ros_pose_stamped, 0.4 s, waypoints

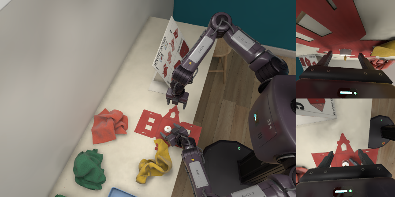R 463 -201 107, 0 0 -100, -96 27 0, 80. L 501 -83 22, 49 -62 -61, 79 62 0, 84. Base. Camera 505 362 1130, 10 -50 -86, -99 -9 -7
right_pose: {position: {x: 0.4634, y: -0.2012, z: 0.1074}, orientation: {x: -0.603, y: 0.798, z: 0.002, w: 0.001}}
right_gripper: {position: 0.0800}
left_pose: {position: {x: 0.5009, y: -0.0829, z: 0.0219}, orientation: {x: 0.394, y: 0.808, z: -0.192, w: 0.395}}
left_gripper: {position: 0.0841}
base: {forward: 0.0000, left: 0.0000, turn_left: 0.000}

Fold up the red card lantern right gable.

right_pose: {position: {x: 0.4633, y: -0.2016, z: 0.1025}, orientation: {x: -0.599, y: 0.800, z: 0.000, w: -0.001}}
left_pose: {position: {x: 0.5008, y: -0.0821, z: 0.0222}, orientation: {x: 0.393, y: 0.808, z: -0.192, w: 0.394}}
left_gripper: {position: 0.0851}
base: {forward: 0.0001, left: 0.0001, turn_left: 0.000}
